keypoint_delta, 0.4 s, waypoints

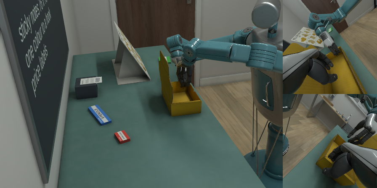R 170 712 1484, 0 100 -2, 13 -2 -99, 25, tips 15 27 124, 21 66 125, 4 67 125. L 166 635 1337, 2 100 -2, 38 -3 -92, 25, tips 15 -27 124, 21 -67 125, 4 -67 126. Base. Camera 1582, -3 46 89, 100 6 0

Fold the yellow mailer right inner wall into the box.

R501454499500499504500501504t500501500i500501500m500500499 L500501497500500504504500496t500500500i500500500m499499500
